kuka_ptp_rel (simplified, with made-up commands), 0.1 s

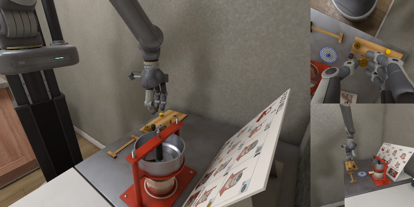R joints -15 52 32 107 -54 39 -53, 445 350 116, -1 3 -100, -48 88 3, 23, tips 0 -21 175, 30 18 177, 0 25 179, -30 18 177. Torso joints 899. Base. Camera 943 -73 426, -69 59 -41, 67 74 -5

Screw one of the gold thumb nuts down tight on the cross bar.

PTP_REL {A1 3.80, A2 -1.05, A3 1.92, A4 -0.09, A5 -0.15, A6 2.22, A7 -6.47}
GRIP(8.0)
